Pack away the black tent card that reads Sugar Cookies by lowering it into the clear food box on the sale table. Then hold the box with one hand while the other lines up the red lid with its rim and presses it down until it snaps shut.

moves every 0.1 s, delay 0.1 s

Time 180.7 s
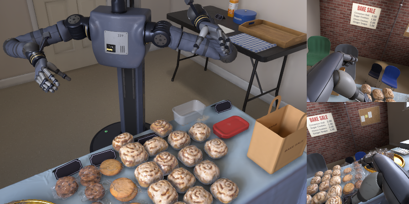C534 R411638490580554474490470405096t515488623i521606624m504606625r487607622l472604602e324642584 L550605494473558423418528550096t515512623i521394624m504394625r487393622l472396602e590643572

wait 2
Li501500500r500511501l500502501
Li502500500m501500500r500542494l502524507
Li502500500m502500500r502563467l506554496
Lr503549448l507560468
Ll505537455
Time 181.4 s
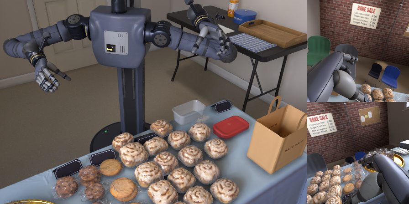C534 R411638490580554474490470405096t515488623i521606624m504606625r487607622l472604602e324642584 L550605493473558423418528550096t515512623i523395624m505394625r489451601l476439605e590643572

Ll501510466
hold
R500500500 Lr500500498l500498495
Lr500499496l501499497
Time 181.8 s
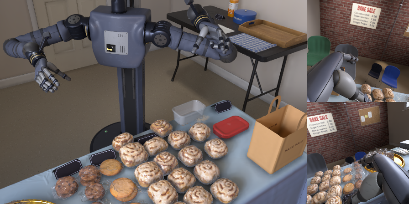C534 R411638490580554474490470405096t515488623i521606624m504606625r487607622l472604602e324642584 L550605494473558423418528550096t515512623i523394624m506394625r490460570l478461562e590643572

Le497505493
Lr500500498e495509488
Le495509488
Le495508489
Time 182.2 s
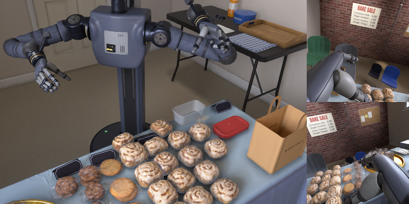C534 R411638490580554474490470405096t515488623i521606624m504606625r487607622l472604602e324642584 L550605494473558423418528550096t515512623i523394624m506394625r490460567l479461560e588646568

Le494509487
Le493510486
Le492510485
Le491510484
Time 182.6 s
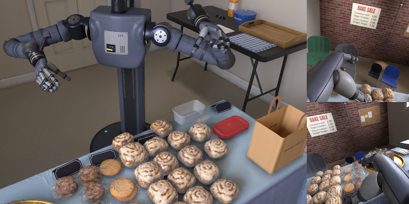C534 R411638490580554474490470405096t515488623i521606624m504606625r487607622l472604602e324642584 L550605494473558423418528550096t515512623i523394624m506394625r490460567l479461560e585650562

Re499494501 Le493507487
Re497486501
Re496481502
Re497480501
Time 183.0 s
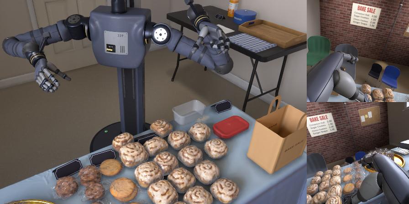C534 R411638490580554475490470405096t515488623i521606624m504606625r487607622l472604602e323637584 L550605493473558423418528550096t515512623i523394624m506394625r490460567l479461560e583652559

Re496480503
Re498480501
Re498482502
Rt500502501i500498501m500498500r500498500l500498501e498484502
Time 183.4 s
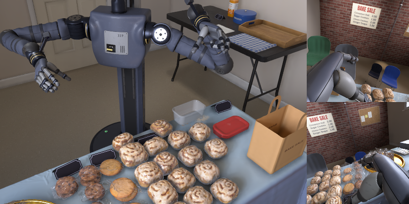C534 R411638490580554474490470405096t515488623i521606624m504606625r487607622l472604602e322629585 L550605493473558423418528550096t515512623i523394624m506394625r490460567l479461560e583652559

R500502502500500498500t500505501i500495501m500495500r500495500l500497502 L498502497500501498500
R499506504500499494500t500504501m500495500r500495500 L495506493500503496500
R498512507500498488500t500504501m500499500l500498501 L489512486500506493500
R498519511500498483500t500501500i500499500m500498500 L483518479500509489500
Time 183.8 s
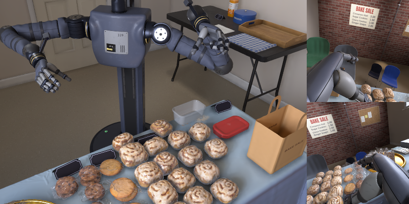C534 R411640492585546476488471405093t515493624i521601625m504602625r488601622l472601604e321629588 L547608490473560425422532554096t515512623i523394624m506394625r490460567l479461560e582654559

R499524515501497478500r500499500 L474524474500512485500
R499527517501496474500e500528515 L465530471500514482500
R499529517500496472500e502530512 L457533472499516480500
R499531517500496472500 L451534475499517480500
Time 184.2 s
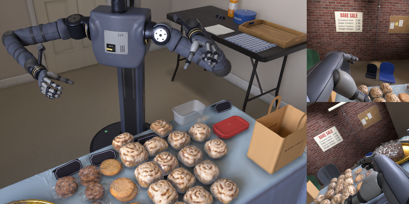C534 R411650499597512481484478404092t515493624i521600625m504600625r488601622l472600604e321641594 L533621478475567430446550568096t515512623i523394624m506394625r490460567l479461560e583655561

R499531514501496474500 L448533481500517480500
R500533511501496475500 L449532487500516481500e495494481
R501536508500497475500 L449532492499516481500e483513474
R502541506500497474500 L445533496500517480500
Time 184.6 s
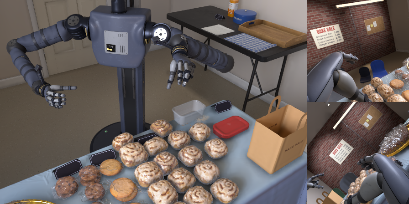C534 R411663505596474486482485403091t515493624i521600625m504600625r488601622l472600604e325653592 L511636472480574436481561577096t515512623i523394624m506394625r490460567l479461560e581653553

R502545506500496474500 L445534502501518480500
R502546506501496474500 L448534508501519480500
R503545506501496473500 L451534510502519480500
R503544506500497473500 L454533508504520480500
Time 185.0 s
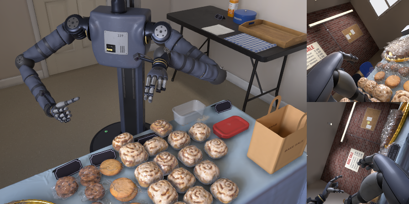C534 R411680507582443490483493402091t515493624i521600625m504600625r488601622l472600604e338672585 L491649474487580441516560578096t515512623i523394624m506394625r490460567l479461560e570661542

R503542505500497475500 L455533501505520479500
R503537504501497478500 L455533494506520479500
R502528504501498482500 L454532490506520480500
R501519503500499488500 L455532488507520480500
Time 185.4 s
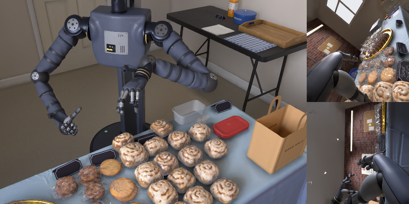C534 R411696509557418493486499401091t515493624i521600625m504600625r488601622l472600604e355687582 L471664474498587451556542571096t515512623i523394624m506394625r490460567l479461560e556664531

R501510501500499494500 L455532488507520480500
L456531489506520481500
R500500500500500499500 L460528490506518483500
L467523491505514486500
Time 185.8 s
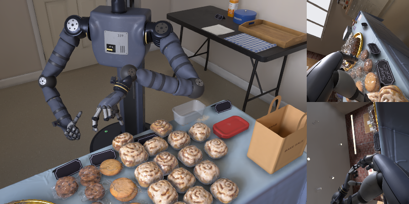C534 R411700510550413493487500401091t515493624i521600625m504600625r488601622l472600604e358690581 L452678469511590458584514553096t515512623i523394624m506394625r490460567l479461560e539662519

L476517493503510489500
L485511496502507493500
L492506499502504497500
hold
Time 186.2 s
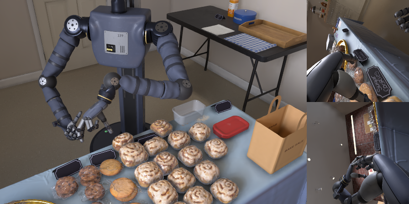C534 R411700510549413493487500401091t515493624i521600625m504600625r488601622l472600604e359690582 L443685466519590460591499540096t515512623i523394624m506394625r490460567l479461560e530661515

hold
L500500500
hold
L501503498
L503509494500501500500
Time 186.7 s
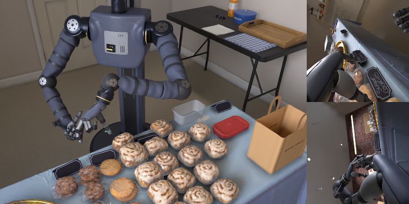C534 R411700510549413493487500401091t515493624i521600625m504600625r488601622l472600604e358690581 L442686466519590461592498540096t515512623i523394624m506394625r490460567l479461560e530661516

L505516490
L507522487500502500500e507502503
L507524487
L506521489
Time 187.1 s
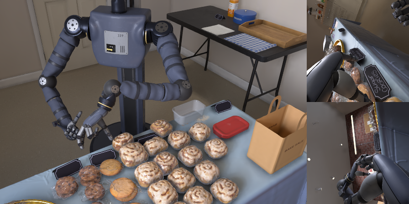C534 R411700510549413493487500401091t515493624i521600625m504600625r488601622l472600604e358690581 L445693462518590461593498538096t515512623i523394624m506394625r490460567l479461560e532663517

L504517494
L503513497
L503512498
L503511499
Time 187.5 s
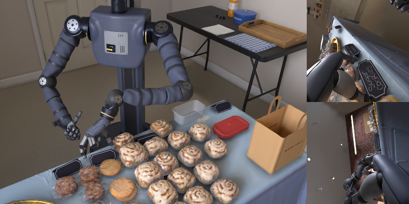C534 R411700510549413493487500401091t515493624i521600625m504600625r488601622l472600604e358690581 L446701459518590460593498538096t515512623i523394624m506394625r490460567l479461560e533665518

L503509499
L502507499
L502505500
hold
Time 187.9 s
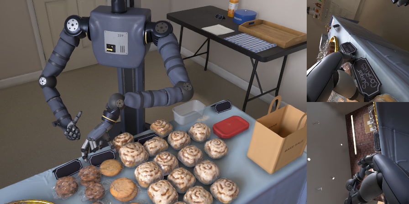C534 R411700510549413493487500401091t515493624i521600625m504600625r488601622l472600604e358690581 L447704459518590460593498538096t514514622i523392623m506394625r490460567l479461560e533666519

Lt501498501i501503501
Lt502497501
Li501504501
Lt501498501i500506502m500508500
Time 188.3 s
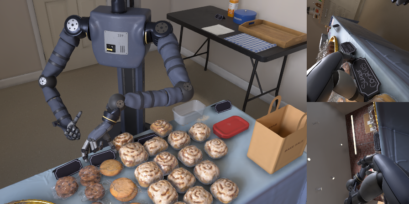C534 R411700510549413493487500401091t515493624i521600625m504600625r488601622l472600604e358690581 L447704459518590460593498538096t514513623i524392623m506394625r490460567l479461560e533666519

Lt501499500m500512500
Lm500512500
Lt501494502i500508502m500499500r500500499
Lt501486504i500512502m500501500r500500498l500500498
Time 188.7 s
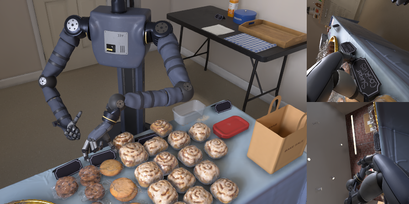C534 R411700510549413493487500401091t515493624i521600625m504600625r488601622l472600604e358690581 L447704459518590460593498538096t514516621i524394624m506404625r490460567l479461560e533666519

Lt501480505i499514502m500504500r500500497l500500497
Lt502480506i499514503m500506500r500500497
Lt502479506i500515503m500507500r500500497l501500497
Lt502479506r500500497
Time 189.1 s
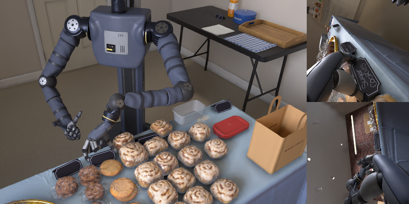C534 R411700510549413493487500401091t515493624i521600625m504600625r488601622l472600604e358690581 L448704459518590460593498538096t513513622i523395624m507406625r490460563l479461557e533666519

Li500516503r500500497l501499498
Lt502480505r500500497l500500498
L500502500
L499500502t502480504r500499497l500500498
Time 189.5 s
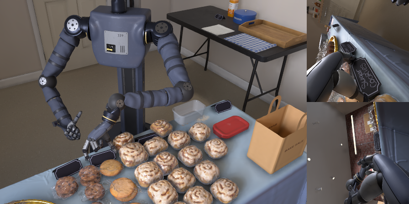C534 R411700510549413493487500401091t515493624i521600625m504600625r488601622l472600604e358690581 L447704459518590460592498538094t513511623i524396624m507408625r491460560l479460554e533666519

L497497504
L496491506
L496485506t502481503i500516502m499504500r499499499l500499499
L498484504
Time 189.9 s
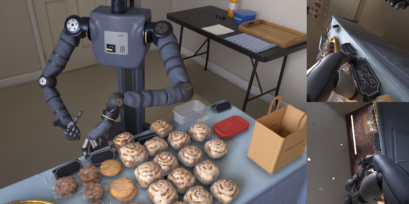C534 R411700510549413493487500401091t515493624i521600625m504600625r488601622l472600604e358690581 L446701461518590460593498538091t513509624i524396624m507409625r491459558l479460552e533665519

L499488502
L500494501t502480503i499517503m499504500r500499499l500499499
hold
hold
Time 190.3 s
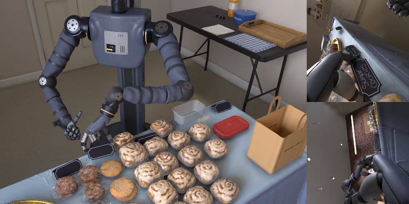C534 R411700510549413493487500401091t515493624i521600625m504600625r488601622l472600604e358690581 L446697462518590460593498538090t514509624i524397623m507410625r490458557l478459551e533664518

hold
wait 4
Lm497506500r500499499
Lt501488502i500510502
Lm498505500
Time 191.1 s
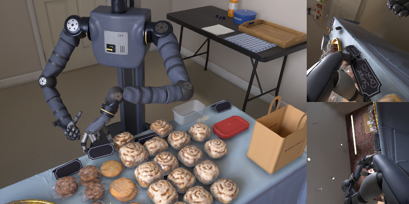C534 R411700510549413493487500401091t515493624i521600625m504600625r488601622l472600604e358690582 L446697462518590460593498538089t514509624i523397623m506412625r490457556l478458551e533664518

hold
Lm499503500
Lt500487503
Lt500489502i500506501
hold
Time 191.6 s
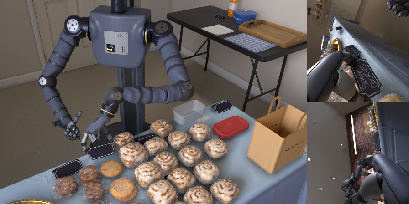C534 R411700510549413493487500401091t515493624i521600625m504600625r488601622l472600604e358690582 L446697462518590460593498538090t514510623i523397623m505412625r490457556l478458551e533664518

hold
R500499500e499497497 L500499500
R500495500e499493497 L500495500e501494500
R500489500e500488499 L500489500e501489500
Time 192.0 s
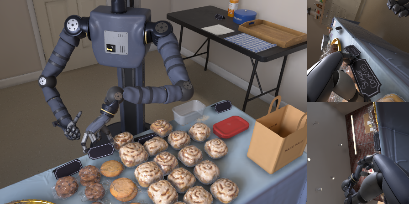C534 R411700510549413493487500401091t515493624i521600625m504600625r488601622l472600604e358688581 L446697462518590460593498538090t514509623i523397623m505412625r490457556l478458551e533663518

R500484501e500484500 L500484500e500484500
R500480501e499480500 L500480501e500481500
R500476500e497478501 L500475501e500478499
R500474500e497478501 L500474500e500478499
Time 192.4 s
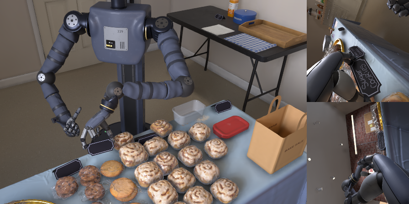C534 R411692510549413493487500401091t515493624i521600625m504600625r488601622l472600604e357680581 L446689462518590460593498538090t514509623i523397623m505412625r490457556l478458551e533655518

R500477500e499479500 L500478500e500479500
R500480500e500479500 L500480500e500479500
R500481500e501480500 L500480500e500479500
R500480500e500479500 L500479500e500479500
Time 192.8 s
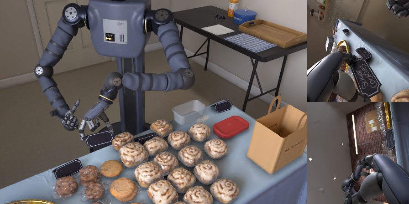C534 R411682510549413493487500401091t515493624i521600625m504600625r488601622l472600604e357671581 L446679462518590460593498538090t514509623i523397623m505412625r490457556l478458551e533645518

R500479500e500479500 L500479500e500479500
R500478500e499479500 L500478500e500479500
R500480500e500480500 L500480500e500480500
R500481500e500480500 L500480500e500480500
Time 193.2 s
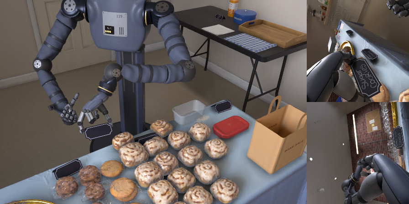C534 R411672510549413493487500401091t515493624i521600625m504600625r488601622l472600604e357661581 L446670462518590460593498538090t514509623i523397623m505412625r490457556l478458551e533636518

R500480500e500480500 L500480500e500480500
R500479500e500480500 L500480500e500480500
R500480500e500480500 L500481500e501481501
R500482501e501481500 L500482500e501481501
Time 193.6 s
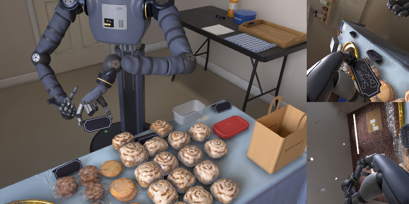C534 R411663510549413493487500401091t515493624i521600625m504600625r488601622l472600604e357653581 L446661462518590460593498538090t514509623i523397623m505412625r490457556l478458551e533627518

R500481501e500480500 L500480500e500480500
R500480500e500480500 L500480500e500480500
R500480500e500480500 L500480501e501480500
R500482500e502481500 L500482501e501481501
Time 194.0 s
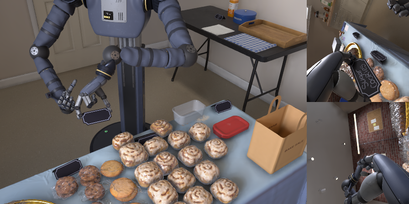C534 R411655510549413493487500401091t515493624i521600625m504600625r488601622l472600604e357644581 L446652461518590460593498538090t514509623i523397623m505412625r490457556l478458551e533619518

R500487500e505483499 L500486500e500483502
R500493500e504490499 L500493500e500490501
R501497500 L500498500
hold
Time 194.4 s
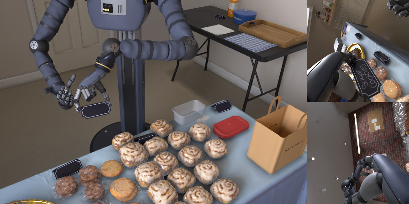C534 R411650510549413493487500401091t515493624i521600625m504600625r488601622l472600604e358639581 L446648462518590460593498538090t514509623i523397623m505412625r490457556l478458551e533614518

hold
hold
hold
L506501505
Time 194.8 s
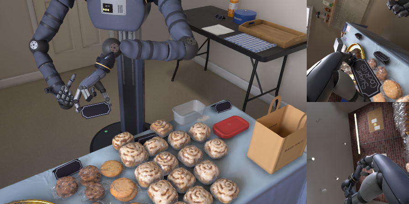C534 R411650510549413493487500401091t515493624i521600625m504600625r488601622l472600604e358639581 L446647462518590460593498538090t514509623i523397623m505412625r490457556l478458551e533614518

L514503511
L526506519502500501500
L535507526503499501500
L540509530503498501500
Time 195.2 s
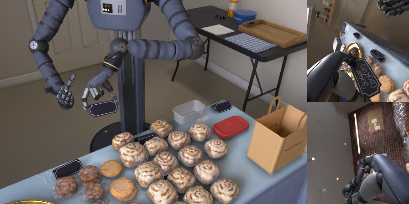C534 R411650510549413493487500401091t515493624i521600625m504600625r488601622l472600604e358639581 L456650470517591462592498538090t514509623i523397623m505412625r490457556l478458551e544615523

L542510532503498501500
L542511532504498501500
L542512532504498501500
L542512532504498502500
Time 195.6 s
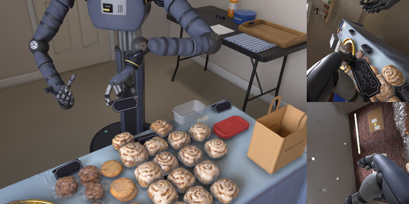C534 R411650510549413493487500401091t515493624i521600625m504600625r488601622l472600604e358639581 L477655486516593468591499541090t514509623i523397623m505412625r490457556l478458551e564613536

L543512532504498502500
L543512532504498501500
L542513533505498501500
L542513532505498501500
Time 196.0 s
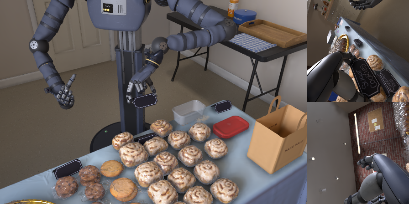C534 R411650510549413493487500401091t515493624i521600625m504600625r488601622l472600604e358639581 L493660499515595473590498544090t514509623i523397623m505412625r490457556l478458551e581602552

L542512532505498501500
L543512532504498501500
L543512532504498502500
L542513532504498502500
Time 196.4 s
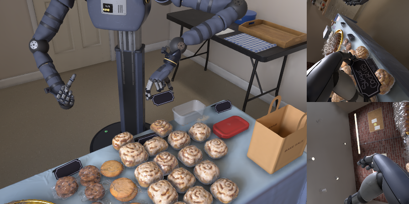C534 R411650510549413493487500401091t515493624i521600625m504600625r488601622l472600604e358639581 L512666513513597479589498546090t514509623i523397623m505412625r490457556l478458551e590581566

L541513531504498501500
L539515529503498501500
L537516528502499500500
L534517526
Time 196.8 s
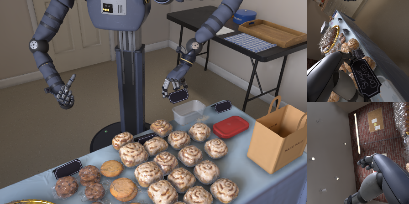C534 R411650510549413493487500401091t515493624i521600625m504600625r488601622l472600604e358639581 L529672526512598484588497548090t514509623i523397623m505412625r490457556l478458551e591565573

L529516523501500500500
L521513518
L514509513
L506505507
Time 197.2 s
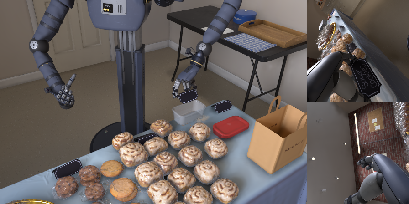C534 R411650510549413493487500401091t515493624i521600625m504600625r488601622l472600604e358639581 L539678534512598484588497548090t514509623i523397623m505412625r490457556l478458551e592566581

hold
hold
hold
L504502497504500502500
